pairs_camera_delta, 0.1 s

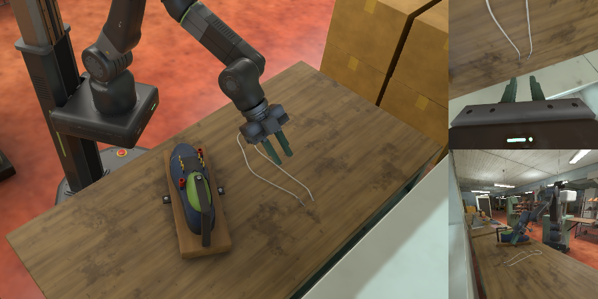R 145 16 1107, 50 81 29, 78 -57 25, 26. Camera 946, 3 -68 -74

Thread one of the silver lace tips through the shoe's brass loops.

position x=+10 y=+4 z=+4 rotation rx=-2.9 ry=-4.2 rz=-1.7
